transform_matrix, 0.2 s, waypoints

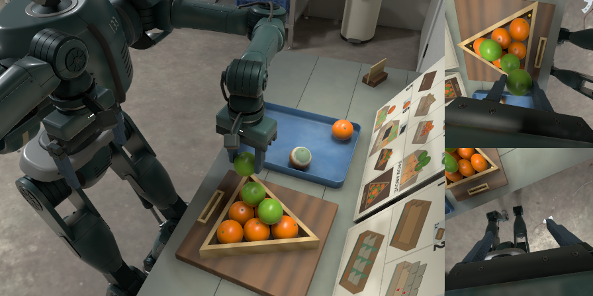R 261 -177 278, 0 0 -100, 0 -100 0, 110. L 442 33 166, -1 0 -100, -100 4 1, 50. Base. Camera 730 -495 781, -40 61 -69, 86 51 -5
right matrix: 1.000 0.000 0.000 0.261 0.000 -1.000 0.000 -0.177 0.000 0.000 -1.000 0.278; gripper: 0.110
left matrix: -0.043 -0.999 -0.014 0.442 -0.999 0.043 0.003 0.033 -0.002 0.014 -1.000 0.166; gripper: 0.050
base: 0.000 0.000 0.000

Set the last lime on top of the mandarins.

right matrix: 1.000 0.000 0.000 0.260 0.000 -1.000 0.001 -0.177 0.000 -0.001 -1.000 0.278
left matrix: -0.279 -0.960 -0.001 0.469 -0.960 0.279 0.001 -0.033 0.000 0.002 -1.000 0.166; gripper: 0.047
base: 0.001 0.000 0.000
